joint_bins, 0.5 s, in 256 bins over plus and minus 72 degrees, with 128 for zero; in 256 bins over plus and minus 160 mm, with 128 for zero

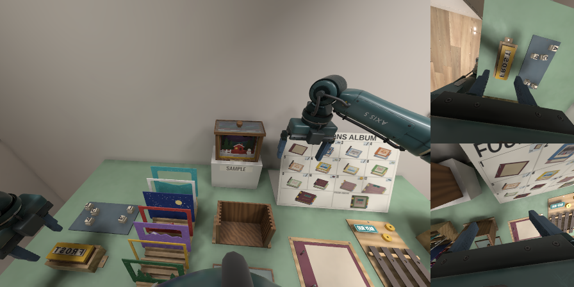R joints 83 40 -73 88 -96 102 -134, 517 -219 251, 0 0 -100, 0 -100 0, 110. L joints 92 114 -104 133 -100 81 112, 232 441 163, 2 2 -100, 100 3 2, 54. Torso joints 491. Base. Camera 115 9 591, 79 8 -61, 10 -99 0

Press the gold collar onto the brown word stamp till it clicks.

128 128 128 128 128 128 128 255 128 128 129 128 128 128 128 125 128 128 128 128
